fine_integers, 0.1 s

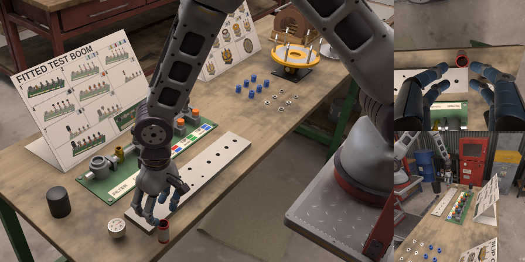R 587 314 890, 0 -1 -100, 3 100 -1, 37, tips 18 -26 146, 18 27 146, -18 26 146, -18 -26 147. Base. Camera 162 734 1576, 48 -63 -61, -78 -63 3
58697,31446,88983,-400,-31391,132,3686,1846,-2634,14646,1842,2651,14632,-1842,2607,14646,-1842,-2621,14652,0,0,0

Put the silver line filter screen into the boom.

58455,31780,88683,-126,-31394,132,3736,1846,-2644,14645,1842,2707,14631,-1842,2605,14607,-1842,-2564,14612,0,-5,1
